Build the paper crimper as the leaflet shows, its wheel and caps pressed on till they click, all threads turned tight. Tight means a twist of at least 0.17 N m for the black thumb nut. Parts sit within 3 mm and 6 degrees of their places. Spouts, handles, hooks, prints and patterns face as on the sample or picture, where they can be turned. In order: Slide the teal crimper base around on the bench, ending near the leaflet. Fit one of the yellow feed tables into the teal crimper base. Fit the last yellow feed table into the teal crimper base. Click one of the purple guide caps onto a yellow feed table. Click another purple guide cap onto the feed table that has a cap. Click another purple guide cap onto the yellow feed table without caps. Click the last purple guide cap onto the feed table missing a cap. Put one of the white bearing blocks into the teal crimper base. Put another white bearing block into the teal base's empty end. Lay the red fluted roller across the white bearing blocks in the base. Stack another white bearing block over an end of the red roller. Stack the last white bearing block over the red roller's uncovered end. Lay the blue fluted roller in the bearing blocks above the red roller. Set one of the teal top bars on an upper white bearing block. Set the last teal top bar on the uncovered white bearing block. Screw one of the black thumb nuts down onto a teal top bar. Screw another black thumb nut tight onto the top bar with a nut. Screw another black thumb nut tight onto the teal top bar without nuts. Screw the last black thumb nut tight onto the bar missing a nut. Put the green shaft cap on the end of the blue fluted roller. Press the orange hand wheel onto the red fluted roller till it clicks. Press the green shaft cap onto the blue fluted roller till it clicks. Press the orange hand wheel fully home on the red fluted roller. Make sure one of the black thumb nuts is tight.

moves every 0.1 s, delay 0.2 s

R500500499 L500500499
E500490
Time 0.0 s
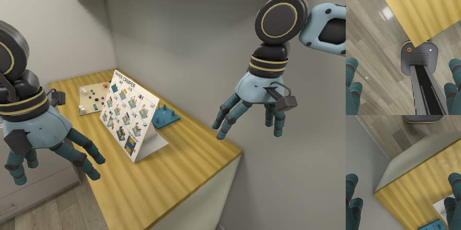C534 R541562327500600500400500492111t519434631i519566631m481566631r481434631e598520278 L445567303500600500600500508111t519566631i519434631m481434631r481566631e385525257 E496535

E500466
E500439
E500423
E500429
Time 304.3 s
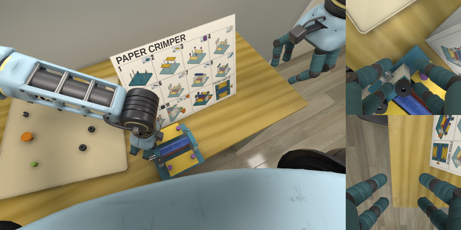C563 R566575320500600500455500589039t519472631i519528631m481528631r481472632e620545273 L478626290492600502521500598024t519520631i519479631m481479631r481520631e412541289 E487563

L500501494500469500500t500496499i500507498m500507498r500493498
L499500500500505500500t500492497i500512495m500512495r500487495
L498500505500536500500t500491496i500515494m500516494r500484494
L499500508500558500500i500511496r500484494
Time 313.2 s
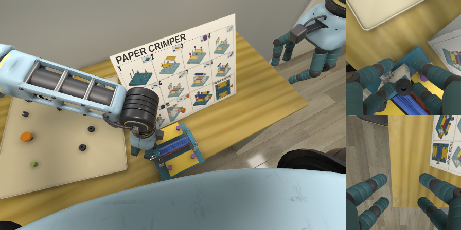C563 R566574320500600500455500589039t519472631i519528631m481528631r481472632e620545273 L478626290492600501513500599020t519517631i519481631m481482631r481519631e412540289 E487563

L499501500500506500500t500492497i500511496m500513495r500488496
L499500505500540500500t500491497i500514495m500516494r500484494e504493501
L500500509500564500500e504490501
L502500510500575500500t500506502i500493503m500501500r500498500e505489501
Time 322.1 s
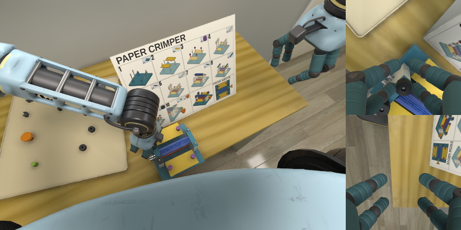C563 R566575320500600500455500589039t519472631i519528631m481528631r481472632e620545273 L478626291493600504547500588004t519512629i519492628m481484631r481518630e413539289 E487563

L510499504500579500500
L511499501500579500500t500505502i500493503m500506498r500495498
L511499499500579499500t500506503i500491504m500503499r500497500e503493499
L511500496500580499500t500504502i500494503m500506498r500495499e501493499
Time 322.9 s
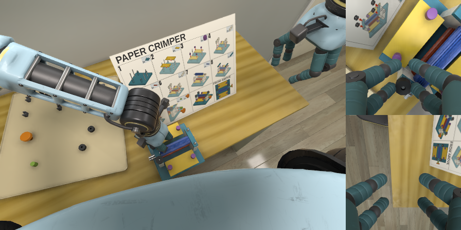C563 R566574320500600500455500589039t519472631i519528631m481528631r481472632e620545273 L485626293504600506584500445005t519513629i519491628m481483631r481517631e415535289 E487563

L503500488500576499500i500502499m500515494
L501499490500556499500t500502501i500498501m500511496r500490496
L500500494500533500500t500507502i500491503m500503499r500498499
Lt500505502i500493503m500506498r500496499
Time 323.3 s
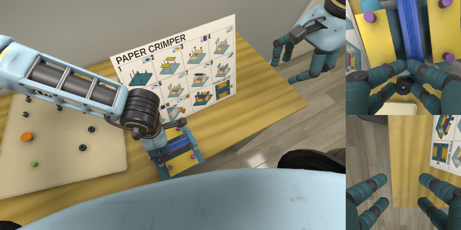C563 R566575320500600500455500589039t519472631i519528631m481528631r481472632e620545273 L487626290508600501516500401000t519510628i519496626m481483631r481517630e416534289 E487563

L500499498500505500500t500499500i500501500m500512496r500489496
Lt500494498i500508497m500516494r500485495
Li500508496r500486494
Lm500515494
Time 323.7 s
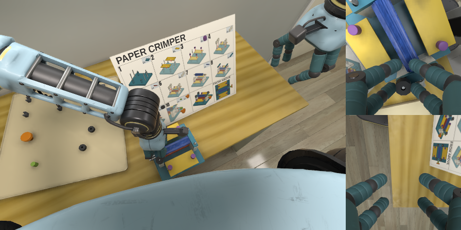C563 R566575320500600500455500589039t519472631i519528631m481528631r481472632e620545273 L487626289508600500496500400005t519513629i519492628m481483631r481517630e416534289 E487563

Li500502499
Lt500502501i500497501m500510496r500491497
Lt500506503i500490504m500503499r500498500
Lt500504502i500494503m500506498r500495499
Lt500498499i500502499m500513495r500488495
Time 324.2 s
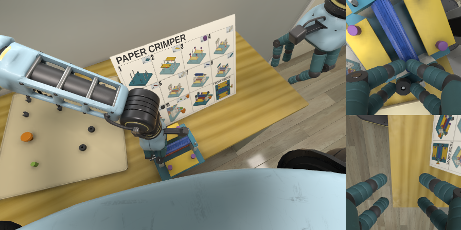C563 R566575320500600500455500589039t519472631i519528631m481528631r481472632e620545273 L487626289508600499496500400000t519511628i519495627m481483631r481517630e416535289 E487563

Lt500494497i500508496m500516494r500485494
hold
Lt500498499i500504498
hold
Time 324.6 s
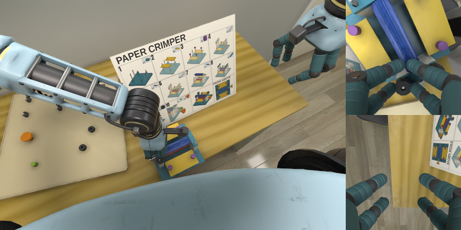C563 R566575320500600500455500589039t519472631i519528631m481528631r481472632e620545273 L487626289508600499496500400001t519511628i519494627m481483631r481517630e416535289 E487563

Lt500506502i500493503m500505498r500496498
Lt500507503i500491504m500503499r500498499
Lt500503501i500496502m500508497r500493498
Lt500496499i500505498m500514495r500487496
Lt500493497i500509496m500516494r500485494
Lt500495498
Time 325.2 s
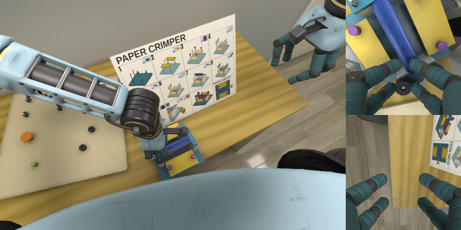C563 R566575320500600500455500589039t519472631i519528631m481528631r481472632e620545273 L487626289508600499496500400009t519515630i519490629m481483631r481518630e416535289 E487563

Li500504498m500515494
Lt500501500i500499500m500513495r500488495
Lt500504501i500494502m500507497r500494498
Lt500506502i500492503m500504498r500497499
Lt500508503i500488504m500499500r500501500
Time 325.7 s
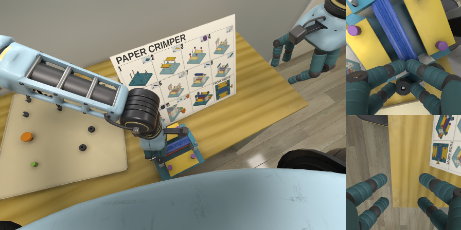C563 R566575320500600500455500589039t519472631i519528631m481528631r481472632e620545273 L487626289508600499496500400000t519510628i519496626m481483631r481517630e416535289 E487563

Lt500509502i500486503m500495500r500505500
hold
L499500499i500493501m500496500r500504500
L499500499500499500500r500502501
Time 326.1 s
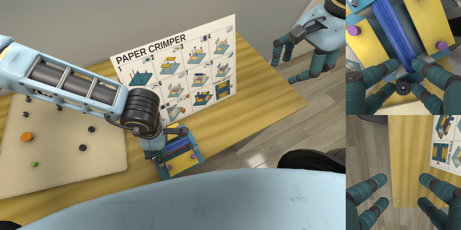C563 R566575320500600500455500589039t519472631i519528631m481528631r481472632e620545273 L487626289508600499496500400017t519518630i519485630m481481631r481519631e416535289 E487563

L499499500500491500500
L499499502500480500500t500496500i500504500m500504500r500496500
L499499503500472500500r500495500
L498500503500468500500t500496500r500495500
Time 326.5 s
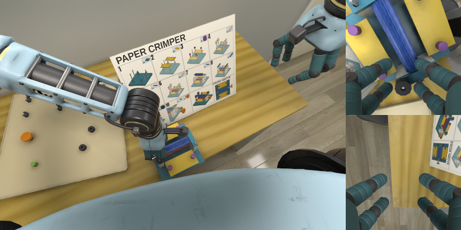C563 R566575320500600500455500589039t519472631i519528631m481528631r481472632e620545273 L487626289508600499497500400027t519522631i519478631m481478631r481522631e415535289 E487563

L498500503501474500500t500496500i500504500m500504500r500496500
Lt500499500i500501500m500502500r500498499
L499500497500510500500t500497499i500506498m500507498r500493497
L500500493500535500500t500494498i500511496m500512496r500487495e502497500
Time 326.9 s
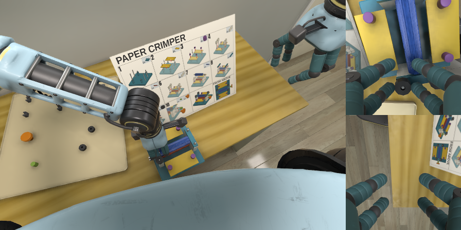C563 R566575320500600500455500589039t519472631i519528631m481528631r481472632e620545273 L487626290508600502528499404018t519517631i519483631m481481631r481519631e415535289 E487563

L500500493500539500500t500492497i500514495m500516494r500484494
L500500495500528500500i500510496m500515494
hold
Lt500499499i500502499
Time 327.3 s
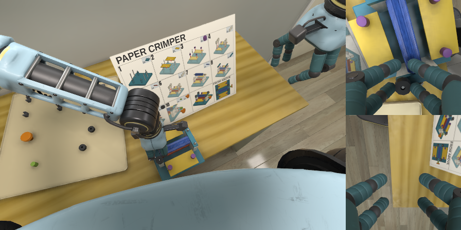C563 R566575320500600500455500589039t519472631i519528631m481528631r481472632e620545273 L487626289508600500508500400003t519511629i519492628m481482631r481517630e416534289 E487563

Li500501499
hold
hold
hold
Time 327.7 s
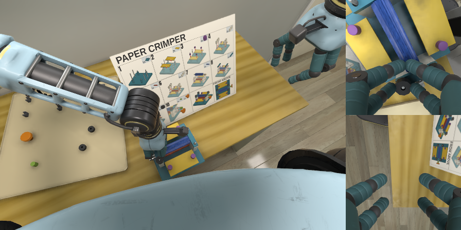C563 R566574320500600500455500589039t519472631i519528631m481528631r481472632e620545273 L487626289508600499497500400000t519509627i519495626m481483630r481517630e416534289 E487563

hold
hold
hold
hold
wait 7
